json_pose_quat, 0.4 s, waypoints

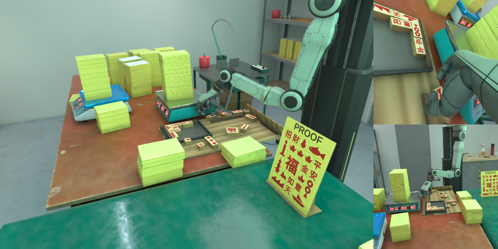R 290 -455 830, -11 4 -99, 55 -83 -9, 20, tips 22 29 129, 23 84 131, 8 52 89, -13 48 80. Base. Camera 1111 614 1439, -48 -76 -44, -83 55 -4
{"arm": {"position": [0.290, -0.455, 0.830], "rotation": [0.034, -0.955, -0.292, 0.048], "gripper": 0.020, "thumb": [0.022, 0.029, 0.129], "index": [0.023, 0.084, 0.131], "middle": [0.008, 0.052, 0.089], "ring": [-0.013, 0.048, 0.080]}, "base": [0.000, 0.000, 0.000]}

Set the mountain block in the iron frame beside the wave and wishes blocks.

{"arm": {"position": [0.248, -0.456, 0.829], "rotation": [-0.005, -0.867, -0.494, 0.067], "thumb": [0.022, 0.028, 0.129], "index": [0.022, 0.084, 0.130], "ring": [-0.013, 0.048, 0.079]}}
